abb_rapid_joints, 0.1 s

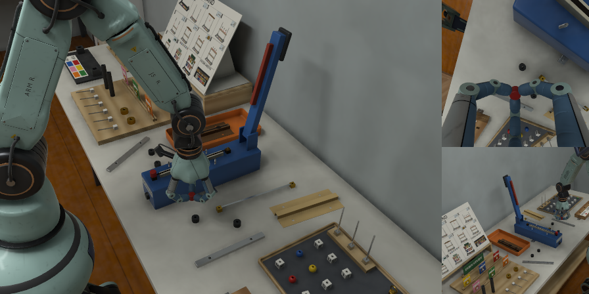R joints 15 12 132 6 27 -20, 319 -86 111, 1 1 -100, 100 0 1, 13, tips 0 -15 132, 13 7 132, -13 7 132. Torso joints 268. Base. Camera 13 -769 863, 39 68 -62, 87 -49 0
MoveAbsJ [14.7,12.0,132.4,5.8,27.5,-19.7], vmax, fine, tool0;
g_MoveTo 13.3;
Set_thumb [0.0,-15.1,132.2];
Set_index [12.9,6.6,132.0];
Set_middle [-12.7,6.7,131.9];
Set_torso [267.5];
Set_base [0.0,0.0,0.0];

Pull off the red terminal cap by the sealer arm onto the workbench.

MoveAbsJ [20.0,15.6,137.0,8.8,20.0,-28.0], vmax, fine, tool0;
g_MoveTo 0.5;
Set_thumb [0.0,-12.0,130.9];
Set_index [8.6,4.4,128.9];
Set_middle [-7.8,4.4,128.9];
